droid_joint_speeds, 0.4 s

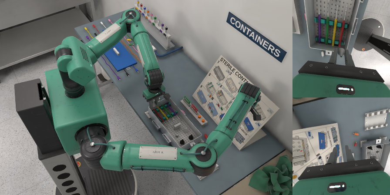R joints 96 29 -89 64 93 -96 -67, 745 -234 185, 0 0 -100, -98 -21 0, 27. L joints 103 27 -103 123 -85 78 16, 430 54 104, 0 1 -100, -98 -21 0, 24. Torso joints 607. Base. Camera 82 -794 1274, 21 60 -77, 94 -34 0

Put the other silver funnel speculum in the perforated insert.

[0.00, 0.00, 0.00, 0.00, 0.00, 0.00, 0.00, 0.76, -0.08, -0.55, 0.09, -0.56, 0.07, 0.06, -0.02, 1.00, 0.000, 0.000, 0.000, 0.000]
